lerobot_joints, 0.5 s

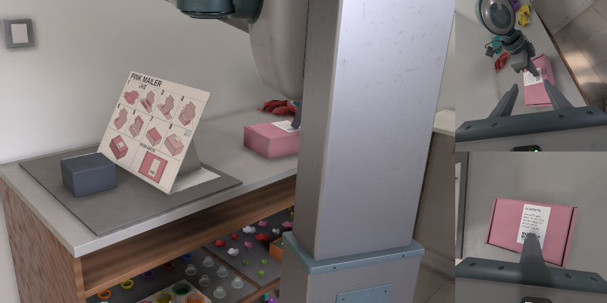R joints 89 45 -124 99 -93 33 -142, 622 -223 930, 17 34 -92, 29 -91 -29, 0. L joints 93 2 -114 119 -146 71 -130, 535 -158 1076, 58 -38 -73, -82 -20 -54, 70. Torso joints 874. Base. Camera -738 435 1381, 90 -27 -35, -28 -96 2
{"right_j1.pos": 88.8, "right_j2.pos": 44.8, "right_j3.pos": -124.1, "right_j4.pos": 98.8, "right_j5.pos": -92.8, "right_j6.pos": 33.1, "right_j7.pos": -141.8, "right_grip.pos": 0, "left_j1.pos": 92.9, "left_j2.pos": 2.5, "left_j3.pos": -114.1, "left_j4.pos": 119.5, "left_j5.pos": -146.4, "left_j6.pos": 70.9, "left_j7.pos": -129.9, "left_grip.pos": 55, "t1.pos": 874.2, "forward.pos": 0.0, "left.pos": 0.0, "turn_left.pos": 0.0}

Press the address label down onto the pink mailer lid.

{"right_j1.pos": 97.0, "right_j2.pos": 51.0, "right_j3.pos": -123.2, "right_j4.pos": 103.5, "right_j5.pos": -86.0, "right_j6.pos": 39.7, "right_j7.pos": -147.4, "right_grip.pos": 55, "left_j1.pos": 92.9, "left_j2.pos": 2.4, "left_j3.pos": -114.1, "left_j4.pos": 119.5, "left_j5.pos": -146.4, "left_j6.pos": 71.0, "left_j7.pos": -129.9, "left_grip.pos": 55, "t1.pos": 874.1, "forward.pos": 0.1, "left.pos": 0.1, "turn_left.pos": 0.0}
